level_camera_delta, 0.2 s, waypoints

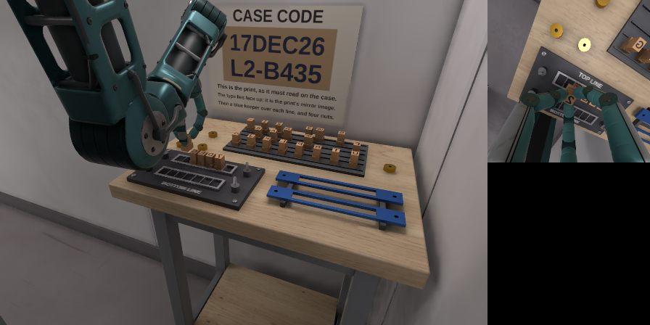R -135 269 598, 0 100 6, 92 3 -40, 15, tips 0 -12 151, 15 9 153, -15 9 153. Base. Camera 354, -1 50 87, 100 1 0

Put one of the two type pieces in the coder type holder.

R499517501498500499485t500502499i486492493m514493493 B500500500
